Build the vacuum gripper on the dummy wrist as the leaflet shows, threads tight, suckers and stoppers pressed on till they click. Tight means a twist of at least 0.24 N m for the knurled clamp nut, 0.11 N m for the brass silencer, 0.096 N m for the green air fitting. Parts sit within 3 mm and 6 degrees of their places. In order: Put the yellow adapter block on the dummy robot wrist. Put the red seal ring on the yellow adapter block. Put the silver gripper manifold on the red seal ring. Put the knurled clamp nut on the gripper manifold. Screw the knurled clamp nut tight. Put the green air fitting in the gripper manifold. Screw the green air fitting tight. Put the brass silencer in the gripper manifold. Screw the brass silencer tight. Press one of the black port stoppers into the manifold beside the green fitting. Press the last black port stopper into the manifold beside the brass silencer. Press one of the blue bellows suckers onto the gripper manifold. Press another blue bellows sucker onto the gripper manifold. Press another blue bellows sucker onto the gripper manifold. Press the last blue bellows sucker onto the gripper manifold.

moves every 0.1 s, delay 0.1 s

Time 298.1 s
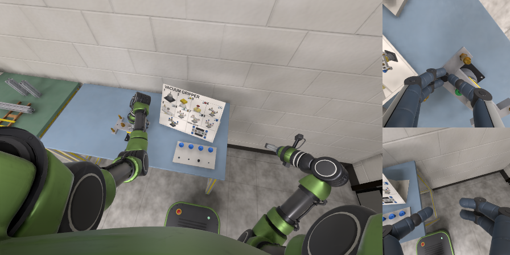C558 R602660315523580556593499462044t500469629i512530631m488530631e551656223 L426709373504600502411505454004t500511645i512491647m488489646e446646294

L500503499
hold
hold
hold
L500500500500499500500t500487494i500512495m500512495
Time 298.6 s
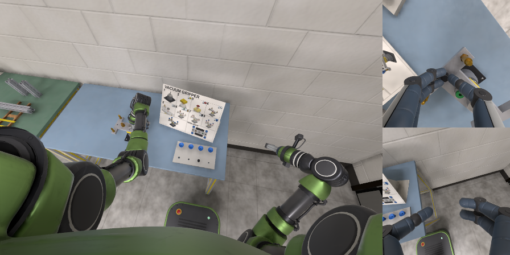C558 R602660315523580556593499462044t500469629i512530631m488530631e551656223 L426710373504600502411505454004t500511645i512491647m488489646e446646294

L500502501t500486493m500513494
L500503501
L500505501
L500506500
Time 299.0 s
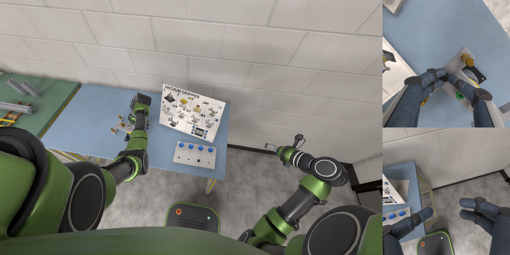C558 R602660315523580556593499462044t500469629i512530631m488530631e551656223 L426711373504600502412505453003t500511645i512492646m488489646e446646294

L500508500
L500508500
hold
hold
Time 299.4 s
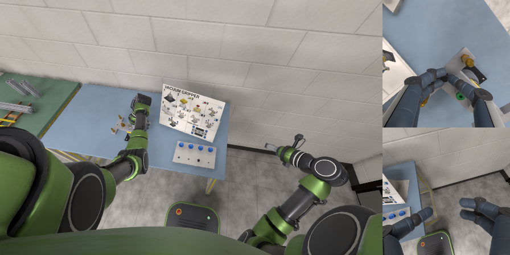C558 R602660315523579556593499462044t500469629i512530631m488530631e551656224 L425712374504600502412505453002t500511644i512492646m488490646e446646296

hold
L500502498
L499498498t500485494i500512495m500511496
L499497497
hold
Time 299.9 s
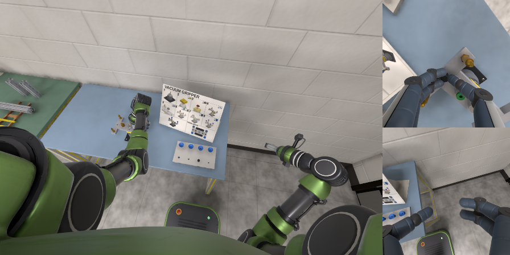C558 R602660315523580556593499462044t500469629i512530631m488530631e551656224 L426711374504600502412505453003t500511644i512492646m488490646e446646295

hold
L500498498
hold
hold
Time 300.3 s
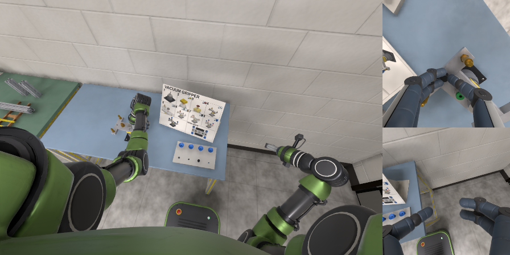C558 R602660315523580556593499462044t500469629i512530631m488530631e551656223 L426711373504600502412505453003t500510645i512492646m488489646e446646294

Lt500492497i500506498m500506498
Lt500501500i500501500m500501500
Lt500502500i500499500m500499500
Lt500503500i500497500m500497500
Lt500503499i500496499m500496499
Lt500507500i500491500m500493500
Li500490499m500493499
Lm500494500
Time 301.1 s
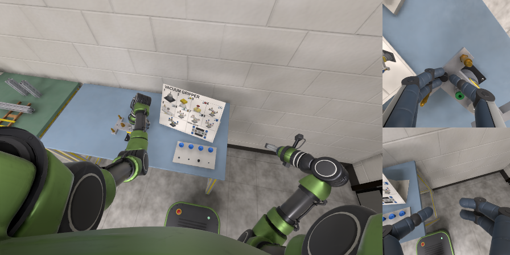C558 R602660315523580556593499462044t500469629i512530631m488530631e551656223 L426711373504600502412505453012t500515645i512487647m488484646e446646294

Li500497500m500499500
hold
hold
Li500501500
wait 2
L500487499
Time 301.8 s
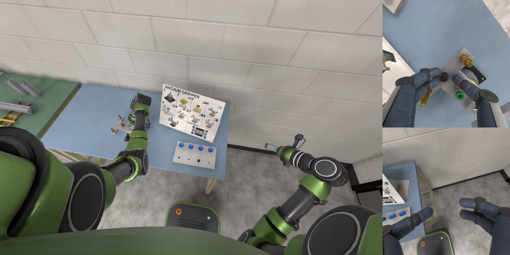C558 R602660315523580556593499462044t500469629i512530631m488530631e551656223 L426711373504600502412505453022t500520645i512480647m488481646e446646294

L502476499502501500500t500501500i500499500m500499500
L510472497508503501500
L520476495514506503500
L531484491519508504500
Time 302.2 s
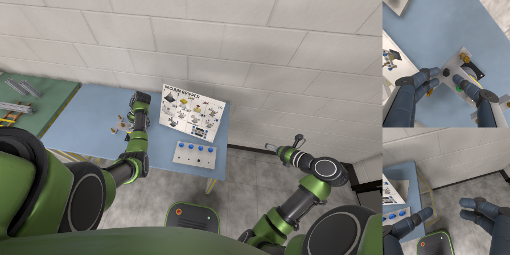C558 R602660315523580556593499462044t500469629i512530631m488530631e551656223 L427705373504600506411506455023t500521645i512480647m488480646e447647292

L538491488522509504500
L544497483524510504500
L548502479524511503500
L553506475523512502500
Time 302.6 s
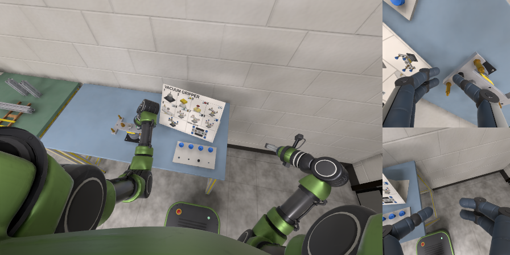C558 R602660315523580556593499462044t500469629i512530631m488530631e551656223 L439702370501596529406511466024t500521645i512480647m488480646e451653276

L557509471522513501500
L561511468519515500500
L563512466516516500500
L564513465510517499500
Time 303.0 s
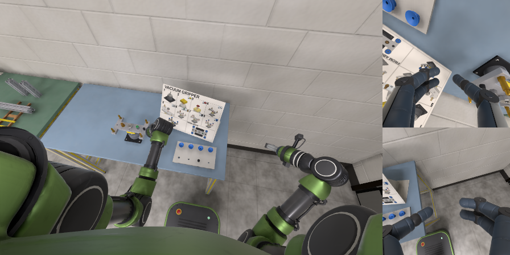C558 R602660315523580556593499462044t500469629i512530631m488530631e551656223 L455704363504588548403515481024t500521645i512480647m488480646e451657255

L563515464505518500500
L563516464499518500500
L562516464493518502500
L561516465488518503500
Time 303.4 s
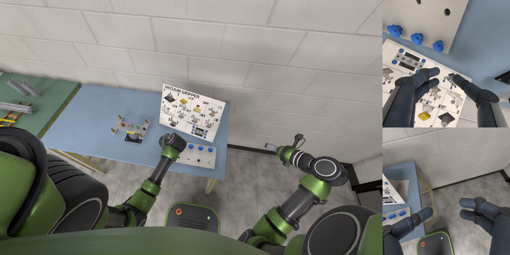C558 R602660315523580556593499462044t500469629i512530631m488530631e551656224 L478709351514584553401515503024t500521645i512480647m488480646e447657245

L559516466483517505500
L555515468480516506500
L551514470479515508500
L546512473478514509500
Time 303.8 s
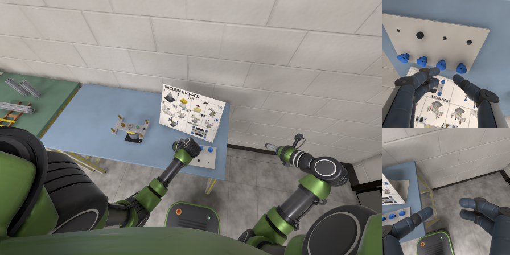C558 R602660315523580556593499462044t500469629i512530631m488530631e551656224 L496715340517592535402511518024t500521645i512480647m488480646e449657249

L542511476478513509500
L536511479478512510500
L530512482479511509500
L521514487484509507500
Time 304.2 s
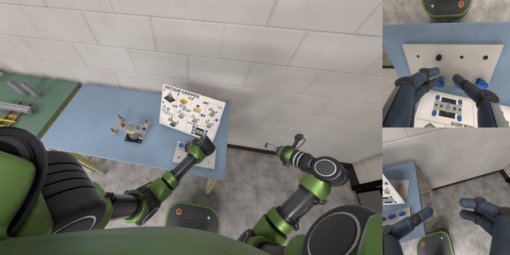C558 R602660315523580556593499462044t500469629i512530631m488530631e551656223 L509719332510599511405506530024t500521645i512480647m488480646e458656259

L513515492490506505500
L505511495
L501506497498501501500
hold
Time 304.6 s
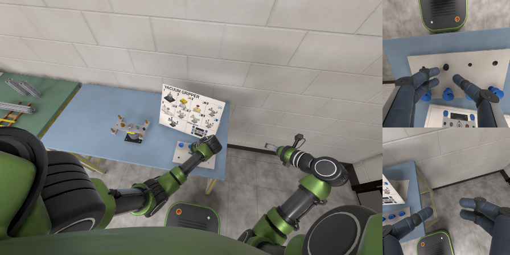C558 R602660315523580556593499462044t500469629i512530631m488530631e551656223 L513723329505600499407505536024t500521645i512480647m488480646e464654264

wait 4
L499500500
hold
hold
hold
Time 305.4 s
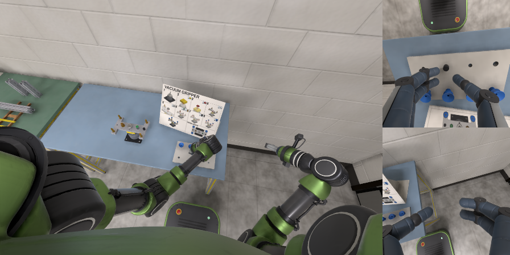C558 R602660315523580556593499462044t500469629i512530631m488530631e551656223 L513724329505600498407505536024t500521645i512480647m488480646e465654265

L499508499
L499517499
L499523499
L499523499
L499521499
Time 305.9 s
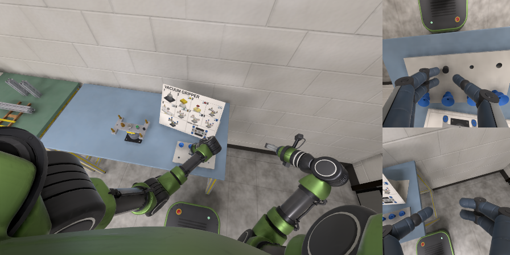C558 R602660315523580556593499462044t500469629i512530631m488530631e551656223 L513728329505600498407505535024t500521645i512480647m488480646e466654266

L499519499
L500513499
L499507499
hold
